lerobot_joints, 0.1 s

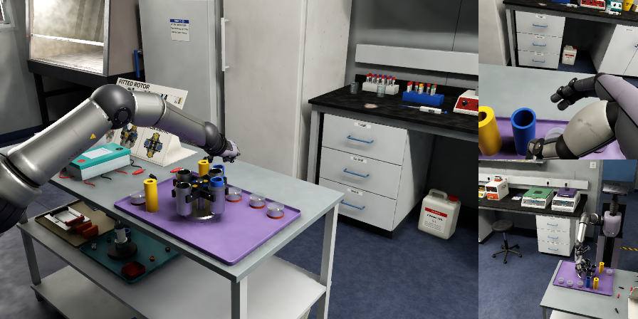R joints 127 14 6 69 46 -15 -17, 707 -155 148, 25 60 -76, 92 -39 0, 49, tips 13 8 104, 20 70 106, 5 70 105, -8 33 55. Torso joints 694. Base. Camera -169 -946 627, 72 59 -38, 63 -77 0
{"j1.pos": 126.6, "j2.pos": 14.3, "j3.pos": 6.4, "j4.pos": 69.0, "j5.pos": 45.6, "j6.pos": -15.2, "j7.pos": -16.7, "grip.pos": 61, "thumb_x.pos": 13.0, "thumb_y.pos": 8.3, "thumb_z.pos": 104.4, "index_x.pos": 19.7, "index_y.pos": 70.4, "index_z.pos": 105.6, "middle_x.pos": 5.2, "middle_y.pos": 70.3, "middle_z.pos": 105.4, "ring_x.pos": -8.1, "ring_y.pos": 33.4, "ring_z.pos": 55.3, "t1.pos": 693.7, "forward.pos": 0.0, "left.pos": 0.0, "turn_left.pos": 0.0}

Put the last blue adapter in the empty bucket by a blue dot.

{"j1.pos": 121.7, "j2.pos": 9.7, "j3.pos": 5.2, "j4.pos": 62.0, "j5.pos": 46.2, "j6.pos": -16.6, "j7.pos": -12.7, "grip.pos": 62, "thumb_x.pos": 13.0, "thumb_y.pos": 8.0, "thumb_z.pos": 104.4, "index_x.pos": 19.7, "index_y.pos": 70.6, "index_z.pos": 105.6, "middle_x.pos": 5.2, "middle_y.pos": 69.5, "middle_z.pos": 105.1, "ring_x.pos": -8.1, "ring_y.pos": 33.4, "ring_z.pos": 55.4, "t1.pos": 693.6, "forward.pos": 0.0, "left.pos": -0.1, "turn_left.pos": 0.0}
